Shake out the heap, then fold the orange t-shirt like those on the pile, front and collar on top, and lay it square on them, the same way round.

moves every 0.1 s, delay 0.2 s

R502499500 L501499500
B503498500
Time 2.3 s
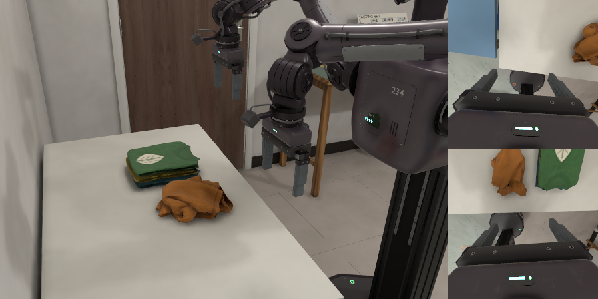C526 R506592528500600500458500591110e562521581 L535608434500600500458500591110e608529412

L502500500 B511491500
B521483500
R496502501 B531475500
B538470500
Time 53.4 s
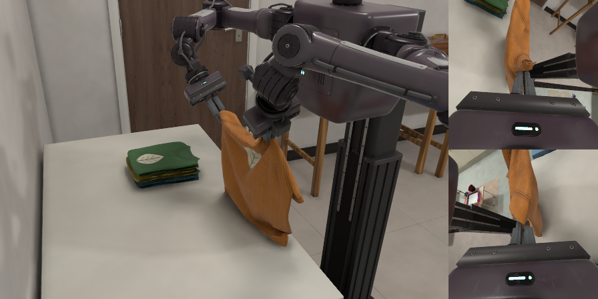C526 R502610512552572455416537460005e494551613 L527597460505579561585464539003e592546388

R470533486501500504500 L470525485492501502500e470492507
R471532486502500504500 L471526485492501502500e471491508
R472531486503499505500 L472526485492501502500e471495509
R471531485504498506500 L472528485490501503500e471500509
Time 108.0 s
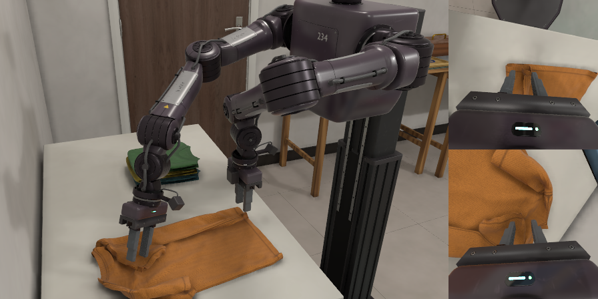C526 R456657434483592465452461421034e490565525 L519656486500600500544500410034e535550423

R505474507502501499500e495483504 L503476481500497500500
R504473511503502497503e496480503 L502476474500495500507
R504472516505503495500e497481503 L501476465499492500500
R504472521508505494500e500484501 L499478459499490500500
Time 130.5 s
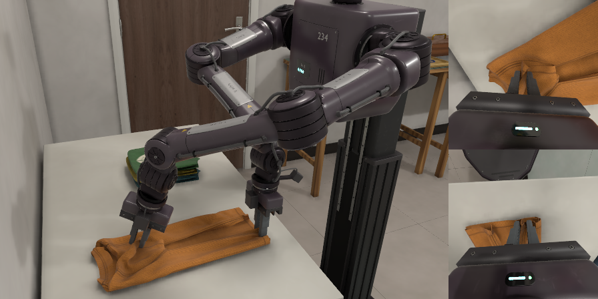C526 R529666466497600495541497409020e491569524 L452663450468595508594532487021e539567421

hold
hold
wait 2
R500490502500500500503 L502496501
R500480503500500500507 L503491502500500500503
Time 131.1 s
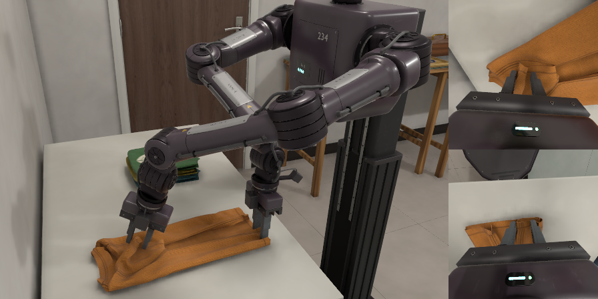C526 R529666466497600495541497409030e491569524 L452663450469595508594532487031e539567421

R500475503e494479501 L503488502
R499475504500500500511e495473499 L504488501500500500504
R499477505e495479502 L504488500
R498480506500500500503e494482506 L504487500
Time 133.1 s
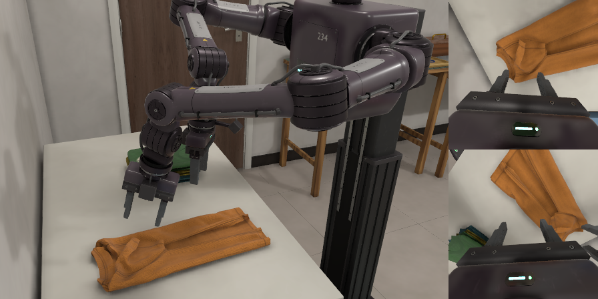C526 R485632480492600496473494404071e479537551 L459636439475597501597525498065e544553411

R474495499498513501500 L507491487499494498500
R474495499498513501503 L507491487499495498505
R474495498498512501500 L506491488499495499500
R474495497497512502503 L505492489499495499504
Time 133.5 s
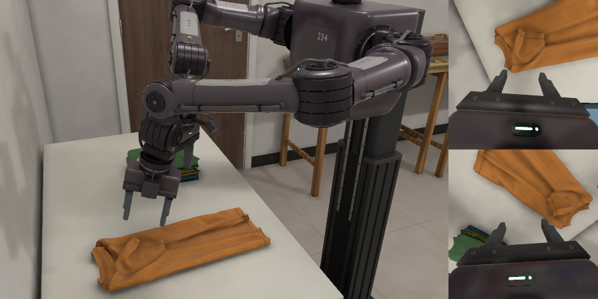C526 R473629480490599496454492412079e479537553 L462632432478597498597522506074e546551409

R475496497497512502500e501498496 L505493489499495499500
R476496497498512502500e501499495 L505494489499496499504
R477496496498511502500 L504494489499496499500
R478498496497510501504 L503495490499495500503
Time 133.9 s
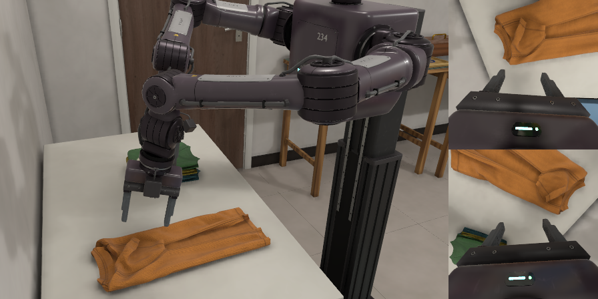C526 R461628478487599494438487422082e479537552 L464630427479598495597521513082e547549408

R478497496497510502500 L504496491499495500500
R480497496498509502500 L504496491499496499503
R483498495498508501500 L503496491499496500500
R483499495497508501504 L503496491500496500500
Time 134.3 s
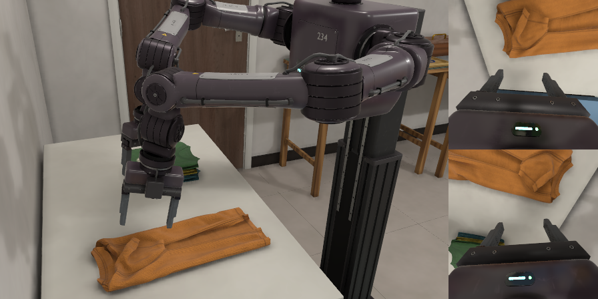C526 R451627476484598493428483433086e479538550 L465628422481598493596520519088e548548407

R484499495497508502500 L503497492500497500500
R487499495498507502500 L502498494499497500500
R493499497499504501500 L502498497
L502498500500500500503
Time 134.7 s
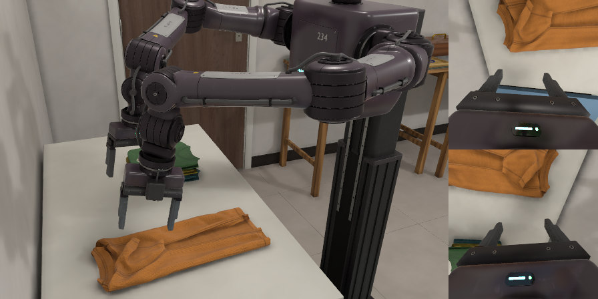C526 R444627473481598491421480443090e479540547 L465627419481598491595521525088e549548406

hold
hold
hold
R501499501
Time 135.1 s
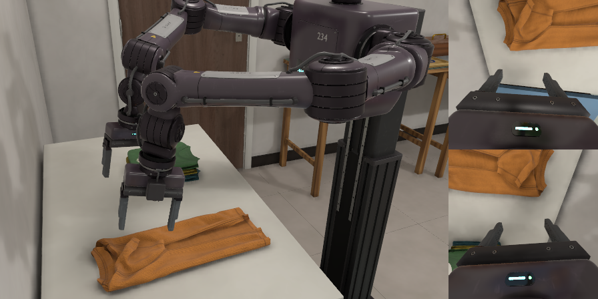C526 R443627473481598491420479444090e480540547 L466627418481598491595521525091e550548406

hold
hold
R513500505499501499495 L513500507501498500495e504493497
R526500509499503499490 L525501513502497500489e511491491
R534501512498504498500 L532501517502496500500e517496487
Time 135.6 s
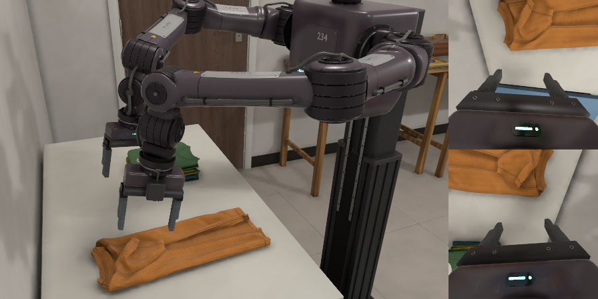C526 R445627473482598491420480444090e479540548 L467627419481598491594520526091e551547405

R537503513498504498483 L535503519503496500483e516500488
R539506513498504498500 L537506521503496500500e517503488
R541508513498504497492 L538508522503496500483e517504489
R543510513498504497500e499505510 L539510523503496500500
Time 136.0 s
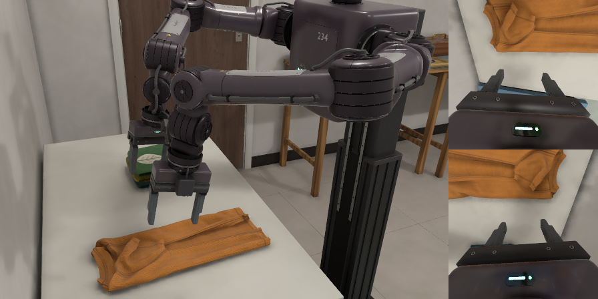C526 R461628478483598489416480450073e478541557 L482629427481598494593520532074e560546399

R543512513499504498492 L539511524503496500492
R544514513499504498500 L540513524503496500500
R544515512498503498493 L541515524503497500493
R543516511499502498500 L540517525502498499500
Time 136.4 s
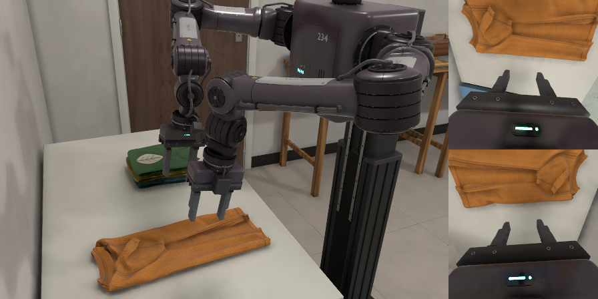C526 R479634484486598487412482456057e477544562 L500634438481598497590519539057e568549394

R542517511500502499494 L538518525501498499494
R541518511 L537518524e503509498
R541519510499500499497 L537518523500500500497e501510501
R540521509 L536520524e498514502
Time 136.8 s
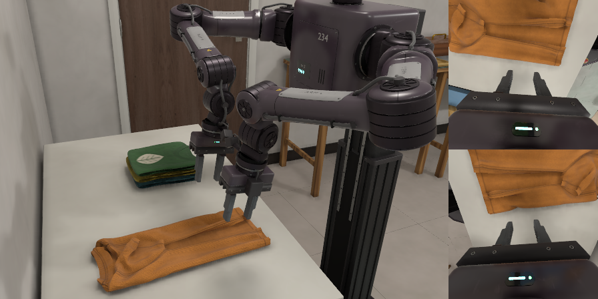C526 R498642489487598487411482459044e477550560 L517642448482598499589517542044e572554393

R537523508500500500500 L534523524e495516503
R528524505 L524524518e494516505
R516525502 L513524512e496516503
R507526500 L505526506e498515503
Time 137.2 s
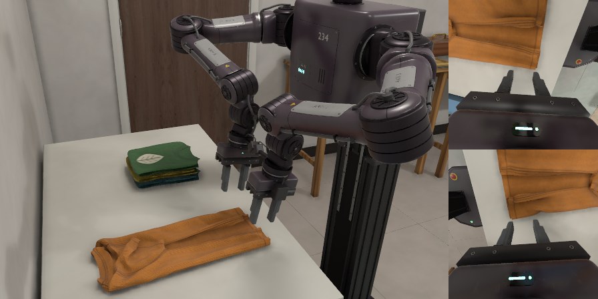C526 R513652492487598486411482459041e478558553 L530652458481598499589518542041e570561394

R503524500 L502524503e499512503
R501513500 L500514501
R501503501 L501504501
hold
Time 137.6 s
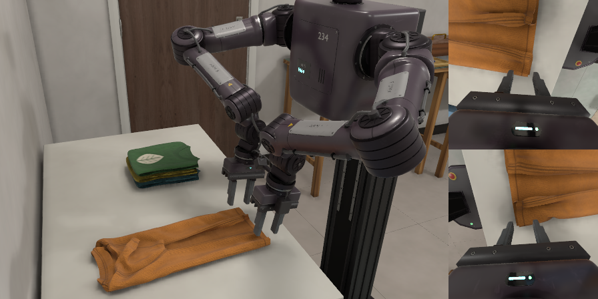C526 R515661491487598486411483459041e479564551 L531662459482598499589517542041e569566395

hold
R500500501
R500502500 L500501501
R500504500 L499504501
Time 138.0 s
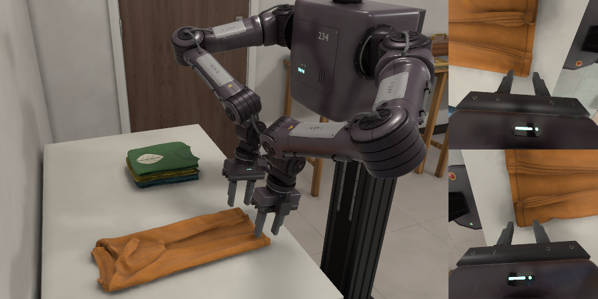C526 R515662491487598486411483458041e479564552 L532662459482598499589517542041e569566395

R501505501 L500505501
R501505501 L501505501
R501505501 L500504501
R501505501 L500504501
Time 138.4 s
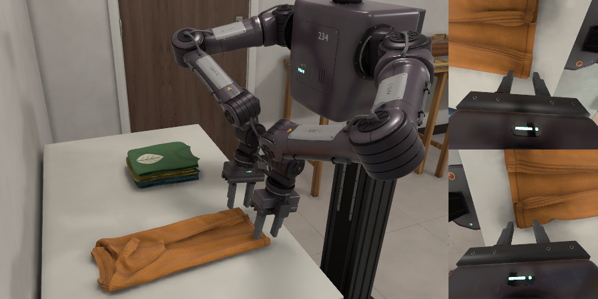C526 R515664491487598486411483459041e479565552 L531664459482598499589517542041e569567396

R501505501 L500505501
R500505501 L500505500
R500505500 L500505500
R501504500 L501504501
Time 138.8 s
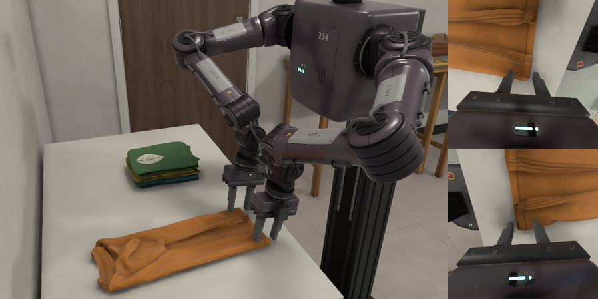C526 R515666491487598486411483458041e480566551 L531666459482598499589517542041e569568396

R501503501500500500493 L501504501500500500493
R500502501e500498498 L500502501
R499501500500500500487 L499500500500500500487
R498500500
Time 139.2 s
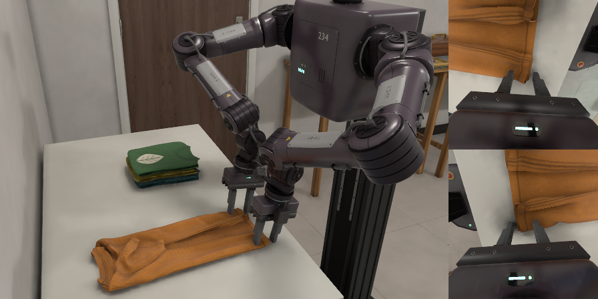C526 R515668491487598487411483458036e480567551 L531668459482598499589517542041e569569396

R499499500500500500494 L499500500500500500493
L499499500
R500499500500500500494 L499499501500500500495
R499500500 L499499500
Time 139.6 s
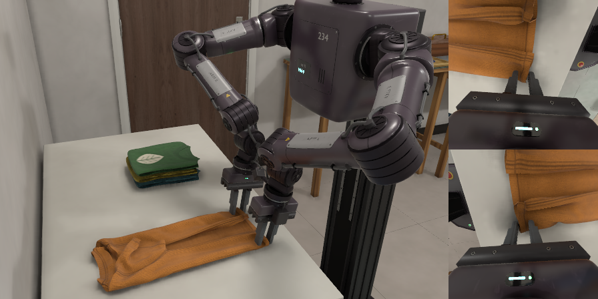C526 R515668491487598487411483458022e480567551 L530668459482598499589517542022e569569396

R499500500500500500495 L499500500500500500494
hold
R499499501500500500496 L500500500500500500497
L499499500
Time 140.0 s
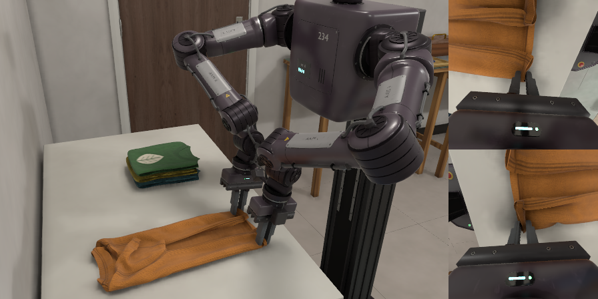C526 R514668491488598487411483458012e480566551 L530668459482598499589517542011e569569396

R499500500 L499499500500500500495
hold
R500499500 L499500500
hold
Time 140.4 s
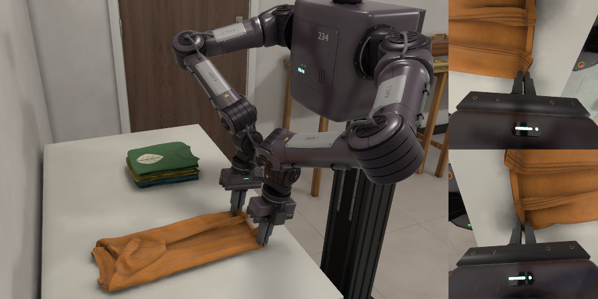C526 R513668490488598487411483458006e480566551 L529668458482598499589517542003e569569396

hold
R500500501
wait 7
R501497501 L501498501
R501494501499500501500 L501495501499500501500
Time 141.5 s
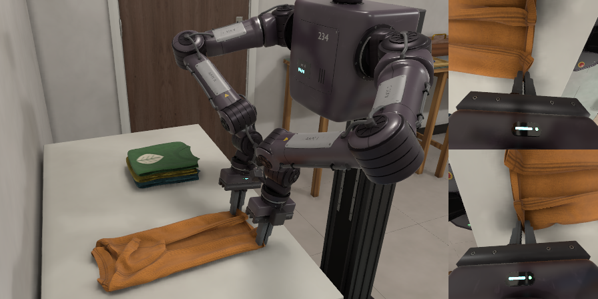C526 R513668490488598487411483458006e480566551 L529668458482598499589517542003e569569396

R501491501 L502492501
R502489502 L502489501
R503487502 L503487501
R503486502 L504486501
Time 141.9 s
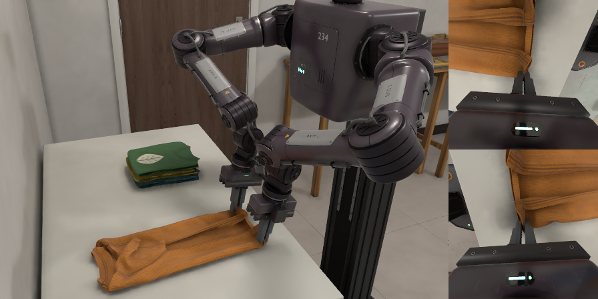C526 R514665491487598486411482459006e479565552 L529665458481598499589518541003e570568396

R505484504500500499500 L506484503501500499500
R508481505501500497500 L508482504502500498500e500489499
R512478507501500495500 L512478506503500496500
R516476508502500493500 L516475507504500494500
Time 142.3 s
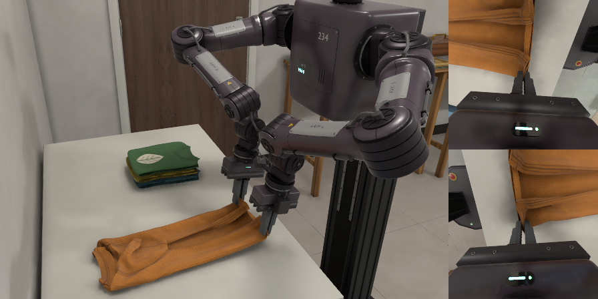C526 R516658492489598486410484458006e478561553 L532658459483598500590516542003e570564394

R518475509502500491500e498486508 L518474508505500493500
R518474509502500491500e498486509 L517474508505500492500
R516473508502500491500 L516474508505500492500
R513474507503500490500e498484510 L513474507506500492500
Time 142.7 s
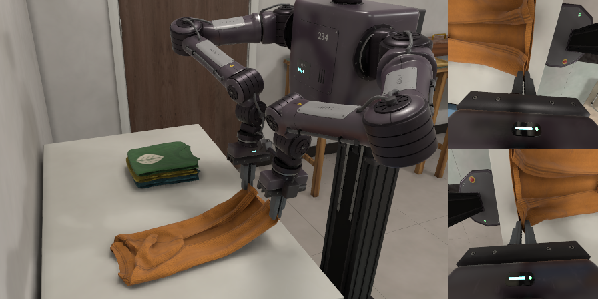C526 R523646495501599489409496458006e477556556 L539647462492599507591504542003e573558393

R511474507503500490500e499477509 L512474506506500492500e505481497
R512474506502500491495e500481511 L512474506506500492500e503477498
R511475505502500491500e500488512 L510475506506500492500e505477497
R510476505502500491500 L509476506506500492500e506478498
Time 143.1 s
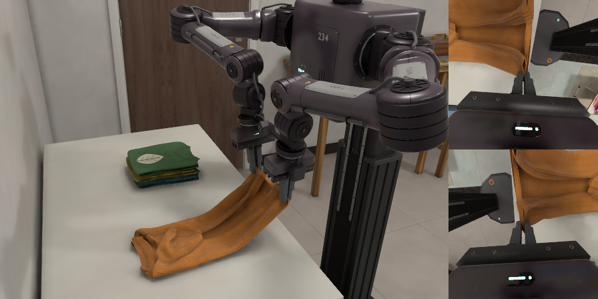C526 R528635498515599493410511458006e477548561 L544635465504599516590489542003e575550391

R509478505502501491500 L509477505505499492500
R508479504502501491500 L508479504505499493500
R507481503502500492500 L507481504505500494500
R505484502501500493500 L505484503504500494500
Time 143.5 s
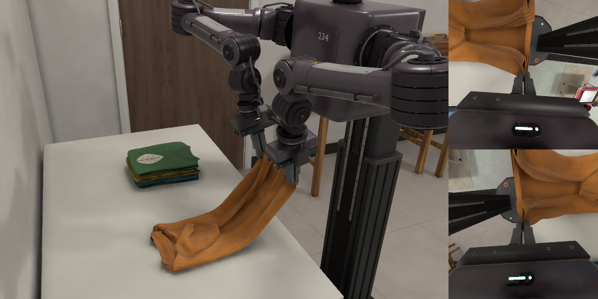C526 R532625500529596496412525460004e477545566 L548625466515596524588476542003e579544391

R503491502 L503490502
L501497502501500499500
L501500501
hold
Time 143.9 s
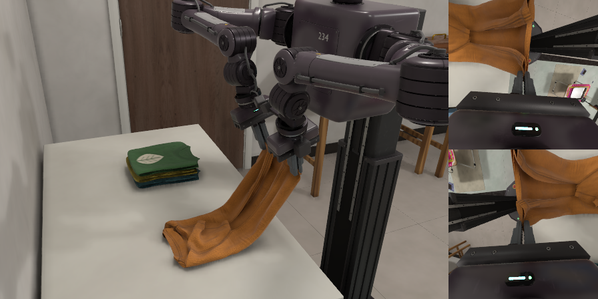C526 R533621500535594496414530460004e477544568 L549621467520594528586470540003e580543390

hold
hold
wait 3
R494500498501500499500 L494499498500500499500e494493504
R486500494502499499500e501490494 L486500494499501498500e489486504
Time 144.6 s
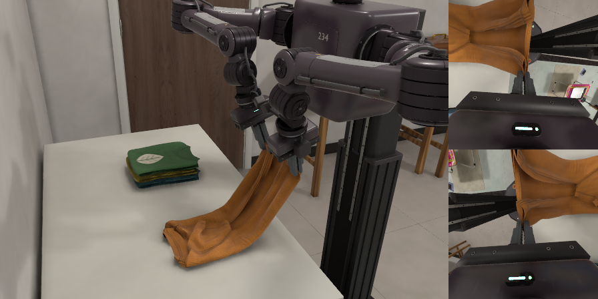C526 R533621500534594496413530460004e477544568 L549621467520594528586470540003e580543390

R481501492503499499500e502483490 L481500492499501498500e486489506
R479501491503499500500e501487489 L480500492499500497500e484490508
R478501490502499500500e501494490 L478501490499501498500e483487509
R477502490502499500500e501496489 L476502489499501498500e483490508
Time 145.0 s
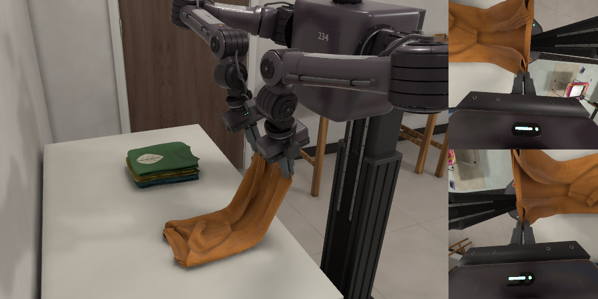C526 R525621496536593501414533460004e478539565 L541621464524593527585467540003e575538393

R476503490e501493488 L475502490e484493509
R474503489501500500500e503488487 L474503489e484488511
R472504488e503490486 L473504488499500500500e482490512
R471507487e502496485 L471506487e481497511
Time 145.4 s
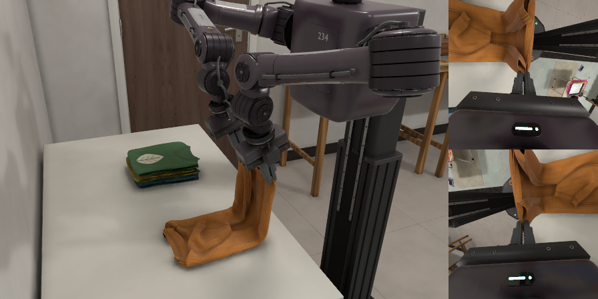C526 R514623491536593503415534460004e478536560 L530623458526593526585465539003e568533397

R471509487 L471509487
R471511487 L471511487
R472513488 L472513487
R473514488 L472514488
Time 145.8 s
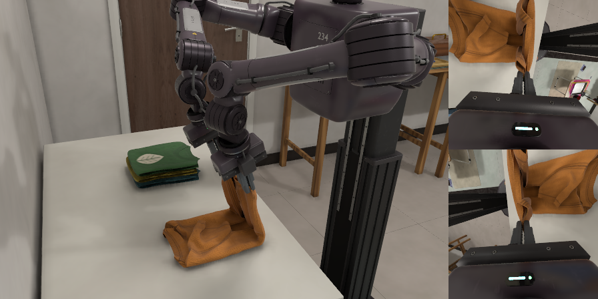C526 R501627485536593504415535460004e479536553 L516626452526593526585465540003e560533401

R474516489 L474516488
R475518490 L476518489
R477521490 L477521490
R479523491 L479523490
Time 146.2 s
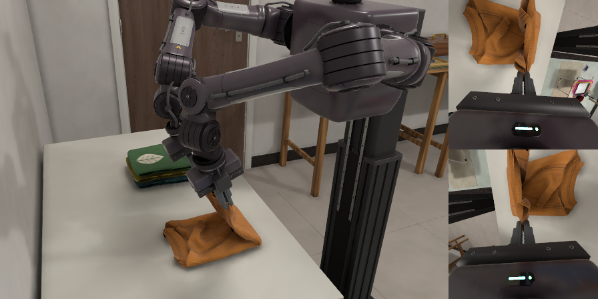C526 R488634479536593503415535460004e480539545 L504634446526593526585465540003e551536406

R481523492 L481523491
R483523493 L482523492
R485523494 L485522494
R487521495 L487521495
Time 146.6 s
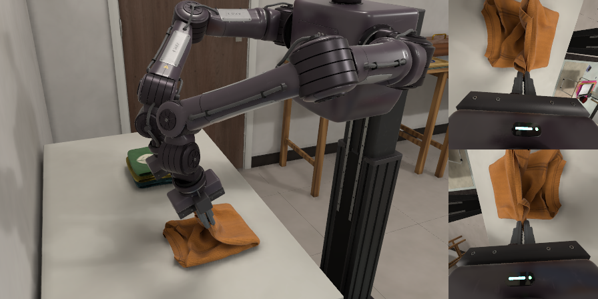C526 R479645475536593504415535460004e483546536 L495645442526593526585465540003e543543413

R489520496 L489521495
R491520496 L491520496
R493518497 L493518497
R494515498 L494515497
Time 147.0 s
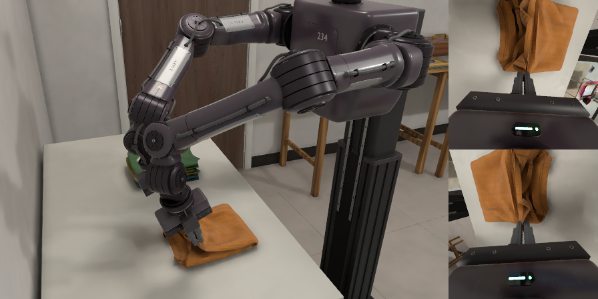C526 R474655472536593503415535460004e486553528 L489654439526593526585465540003e538550419

R497509500 L498509499
hold
hold
hold
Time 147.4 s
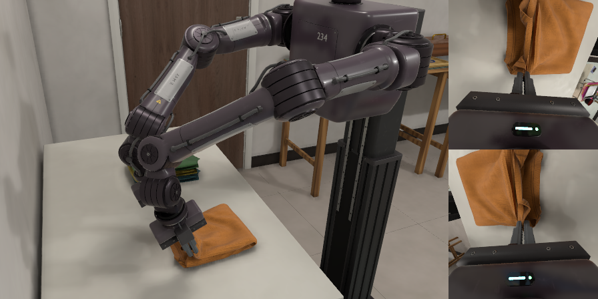C526 R472659471536593503415534460004e489557524 L487659438526593526585466540003e536554422

hold
L501499501
hold
R502498503
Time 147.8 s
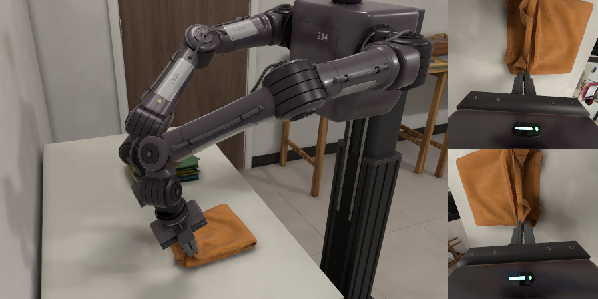C526 R472659471536593503415534460004e489557524 L487659438526593526585466540003e536554422

hold
hold
hold
hold
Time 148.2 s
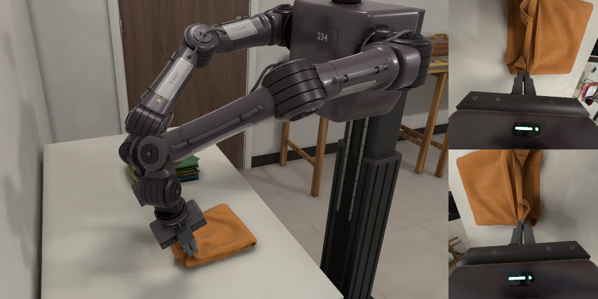C526 R472659472536593503415534460004e488557525 L487659439526593526585466540003e536554422

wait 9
R500499501500500500510 L500499500500500500510
R499499501500500500517 L499498499500500500518
R499498500 L498498499
R498498500500500500528 L498498499500500500528
R499498500 L499498500
R499498500500500500518 L498498500499500500511
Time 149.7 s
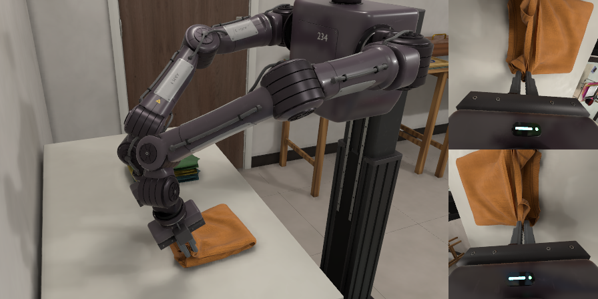C526 R470659471536593503415534460016e490558523 L486659438526593526585466540023e535554424

R499498500 L498498500
R498499500500500500511 L498498500500500500511
R499499500 L498498499
R499498501 L499498500
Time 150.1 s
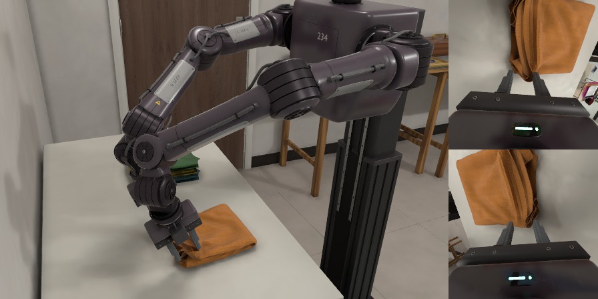C526 R469658470536593503415534460048e492559520 L484658437526593525585466540048e534554426

R500498501 L500499501
L501499501
hold
hold
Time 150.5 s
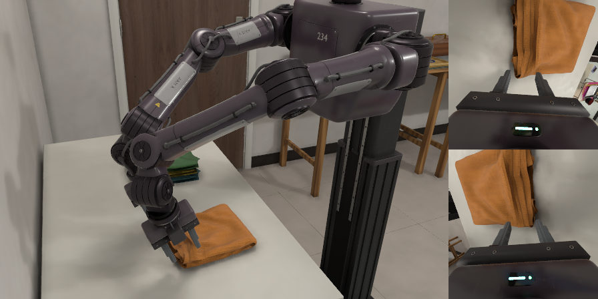C526 R468658469536593504415535460053e493559519 L483658437526593525585466540053e533555427

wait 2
R503499503 L503499501
hold
R502499503 L503498501
hold
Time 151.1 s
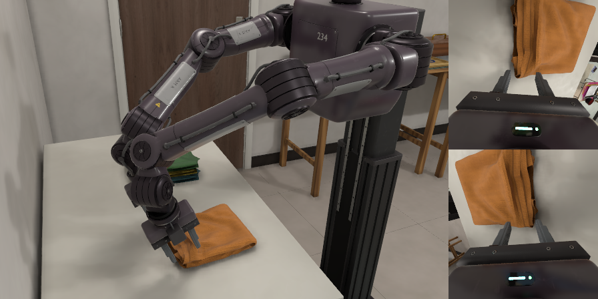C526 R468658470536593504415535460053e492559520 L483658437526593525585466540053e533555426

hold
R503503503500500502500 L502504501499501502500
R503507503499500504500 L502508502497501503500
R503510502499499506500 L503510502496500504500
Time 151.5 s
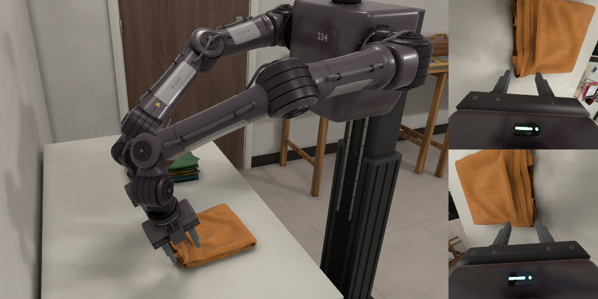C526 R468659470535594504415534460053e492559520 L483658437525594525586467540053e534555425

R502510502499499507500 L502510502496500505500
R502509502499500506500 L502510501496501505500
R502507502499500505500 L502508502497501504500
R502504501499500503500 L501504502
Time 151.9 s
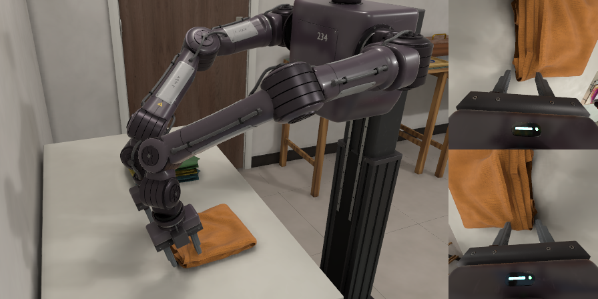C526 R468663470526596502412525459053e489559525 L484663437519596519588475541053e536555422

R501500501
hold
hold
L502499501
hold
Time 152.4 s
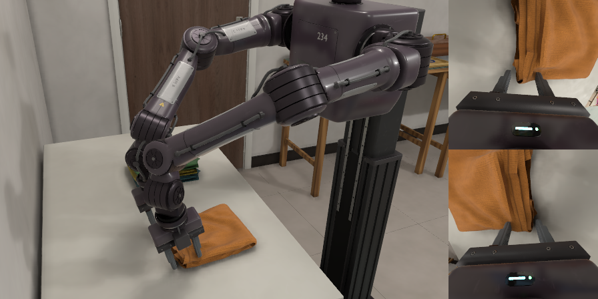C526 R469664470524597502412522459053e488559526 L484665437517597518589477540053e537556421

R501498501
hold
R501499501
hold
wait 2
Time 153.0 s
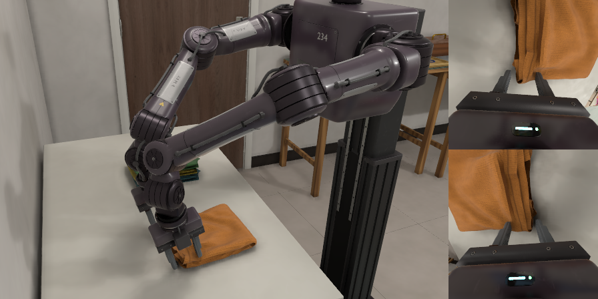C526 R468664470524597502412522459053e488559525 L484664437517597518589477540053e537556421

R502502502 L501501501
R502504502 L501504501
R501504502 L501505501
R501504502 L501504500
R502504502 L501502500
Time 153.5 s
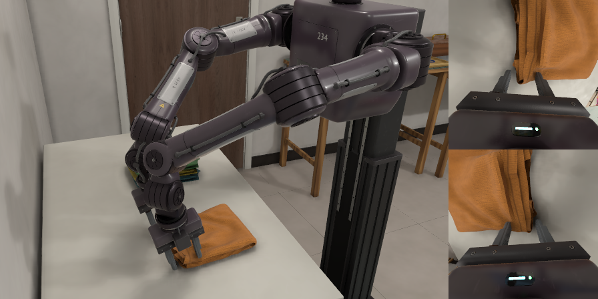C526 R468666470524597502412522459053e489560525 L484666437517597518588477541053e536557422

R502502502500500500494 L501501501499500500494
L502501502
R502500502500500500488 L503500502500500500488
R503500502
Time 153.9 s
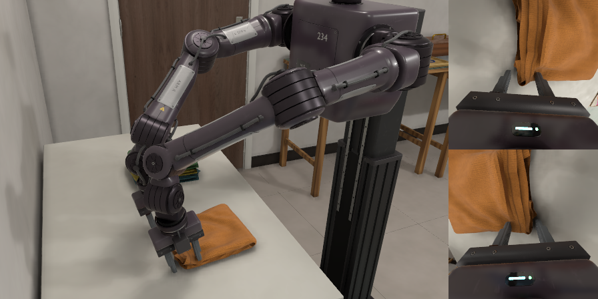C526 R468667470524597502412523459052e489561525 L483667437517597517588477541053e536558422

R503499502500500500494 L503500502500500500488
R503499503 L504499502
R503499503499500500494 L504499501500500500493
R503499502 L503499501
